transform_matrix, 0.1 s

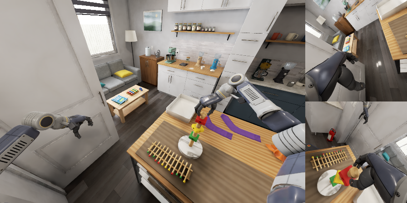R 570 -311 1275, 0 0 -100, 6 100 0, 43, tips 15 18 124, 24 75 125, 7 75 125, -10 41 66, -21 39 59. L 497 400 1212, 2 3 -100, -98 20 -1, 74, tips 15 -2 124, 24 -91 125, 7 -91 126, -10 -40 66, -21 -39 60. Base. Head 0 37. Camera 122 0 1711, 79 0 -61, 0 -100 0
right matrix: -0.998 0.063 0.000 0.570 0.063 0.998 0.004 -0.311 0.000 0.004 -1.000 1.275; gripper: 0.043; thumb: 0.015 0.018 0.124; index: 0.024 0.075 0.125; middle: 0.007 0.075 0.125; ring: -0.010 0.041 0.066; little: -0.021 0.039 0.059
left matrix: -0.201 -0.979 0.019 0.497 -0.979 0.201 0.029 0.400 -0.032 -0.013 -0.999 1.212; gripper: 0.074; thumb: 0.015 -0.002 0.124; index: 0.024 -0.091 0.125; middle: 0.007 -0.091 0.126; ring: -0.010 -0.040 0.066; little: -0.021 -0.039 0.060
base: 0.000 0.000 0.000
head: 0.001 0.650

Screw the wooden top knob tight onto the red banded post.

right matrix: -0.997 -0.072 -0.003 0.570 -0.072 0.997 0.001 -0.311 0.003 0.001 -1.000 1.276; gripper: 0.034; thumb: 0.015 0.023 0.124; index: 0.024 0.071 0.125; middle: 0.007 0.070 0.125
left matrix: -0.201 -0.979 0.019 0.497 -0.979 0.202 0.028 0.401 -0.031 -0.013 -0.999 1.212; index: 0.024 -0.092 0.125; little: -0.022 -0.039 0.059
head: 0.002 0.650
